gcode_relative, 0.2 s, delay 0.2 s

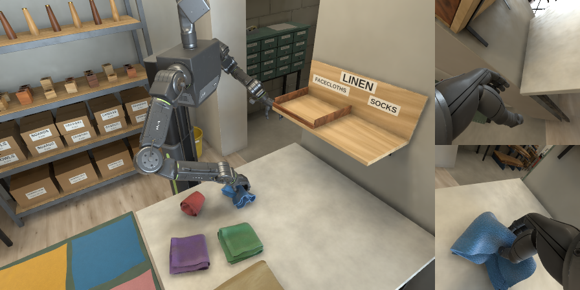R 334 -201 40, 0 0 -100, 42 91 0, 17, tips 13 28 103, 18 58 105, 3 57 105, -10 55 102, -23 55 92. L 360 280 157, 13 0 -99, -99 1 -13, 60, tips 13 -3 104, 18 -76 105, 3 -75 105, -11 -76 102, -23 -77 91. Base. Camera 662 -978 907, -38 72 -58, 90 42 -8

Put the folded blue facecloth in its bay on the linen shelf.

T1 G91 G1 X0.6 Y-0.1 Z10.0 A0.0 B0.0 C0.0 S2.2
T2 G91 G1 X0.0 Y0.0 Z0.0 A0.0 B0.0 C0.0 S59.7
